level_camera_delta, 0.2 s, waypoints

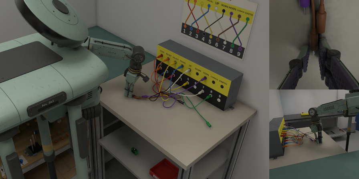R 2 976 1356, -16 99 6, -38 -1 -93, 17. Base. Camera 997, 2 58 82, 100 -3 0

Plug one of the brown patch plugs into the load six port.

R500501500500500500483
